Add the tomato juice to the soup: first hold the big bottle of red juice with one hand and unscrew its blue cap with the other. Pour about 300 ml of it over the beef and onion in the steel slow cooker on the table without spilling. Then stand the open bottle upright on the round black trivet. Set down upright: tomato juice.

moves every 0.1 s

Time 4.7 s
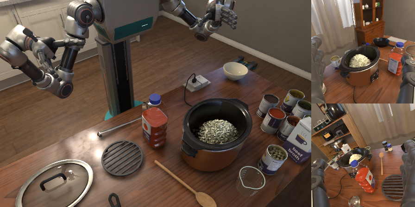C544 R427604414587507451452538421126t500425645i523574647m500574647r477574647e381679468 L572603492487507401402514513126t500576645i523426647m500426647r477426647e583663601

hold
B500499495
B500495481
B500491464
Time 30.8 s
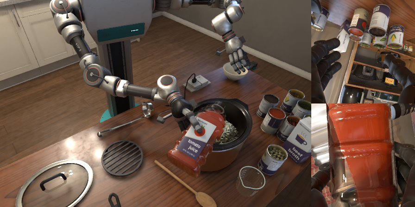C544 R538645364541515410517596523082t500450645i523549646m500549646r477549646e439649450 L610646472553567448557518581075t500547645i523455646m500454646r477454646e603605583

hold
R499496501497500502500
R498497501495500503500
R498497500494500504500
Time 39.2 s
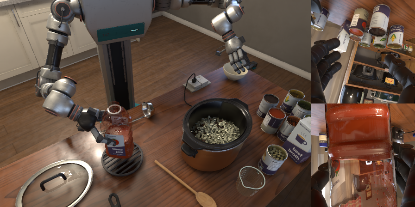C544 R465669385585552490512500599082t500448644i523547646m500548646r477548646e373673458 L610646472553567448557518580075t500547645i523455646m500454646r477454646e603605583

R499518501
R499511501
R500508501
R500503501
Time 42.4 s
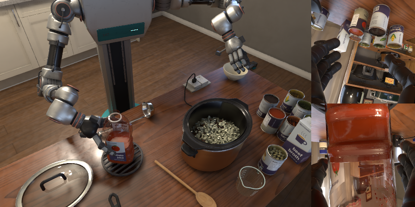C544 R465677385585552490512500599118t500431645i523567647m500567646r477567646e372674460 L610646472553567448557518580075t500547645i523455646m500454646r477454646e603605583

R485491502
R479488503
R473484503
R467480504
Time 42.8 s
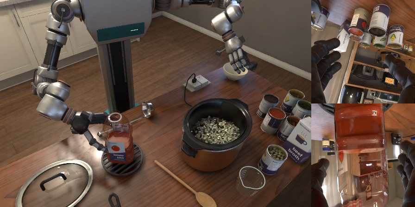C544 R456671386585552490512500599118t500431645i523567647m500567646r477567646e365673461 L610646472553567448557518580075t500547645i523455646m500454646r477454646e603605583

R462477505
R459475505e473491504
R460475504
R464478504
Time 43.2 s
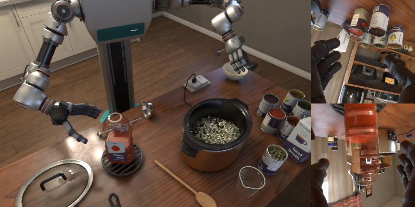C544 R439661389585552489512500599118t500431645i523567647m500567646r477567647e353669463 L610646472553567448557518580075t500547645i523455646m500454646r477454646e603605583

R469481503
R478487503
R487492501
R494496500
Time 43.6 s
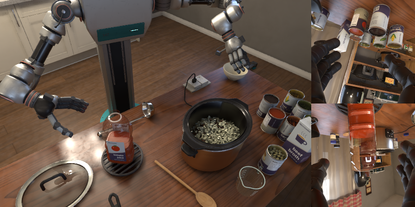C544 R428655390585552490512500599118t500431645i523567647m500567646r477567647e346665464 L610646472553567448557518580075t500547645i523455646m500454646r477454646e603605583

R499499500
hold
hold
hold
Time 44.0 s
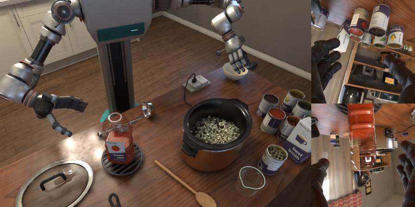C544 R428654390585552490512500599118t500431645i523567647m500567646r477567647e346665464 L610646472553567448557518580075t500547645i523455646m500454646r477454646e603605583

hold
R500501499
hold
hold
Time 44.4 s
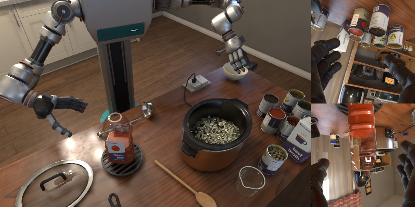C544 R428655390585552490512500599118t500431645i523567647m500567646r477567647e346665464 L610646472553567448557518580075t500547645i523455646m500454646r477454646e603605583

hold
hold
hold
hold
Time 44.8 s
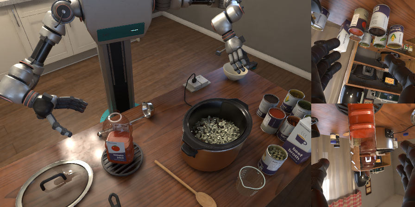C544 R428655390585552490512500599118t500431645i523567647m500567646r477567647e346665464 L610646472553567448557518580075t500547645i523455646m500454646r477454646e603605583

hold
hold
hold
hold
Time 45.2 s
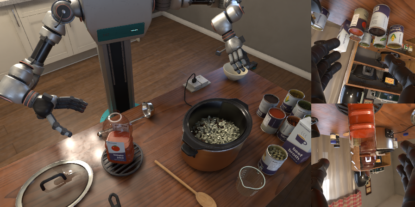C544 R428655390585552490512500599118t500431645i523567647m500567646r477567647e346665464 L610646472553567448557518580075t500547645i523455646m500454646r477454646e603605583

hold
hold
hold
hold
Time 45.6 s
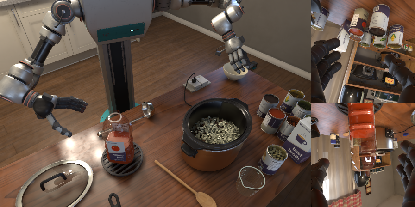C544 R428655390585552490512500599118t500431645i523567647m500567646r477567647e346665464 L610646472553567448557518580075t500547645i523455646m500454646r477454646e603605583

done
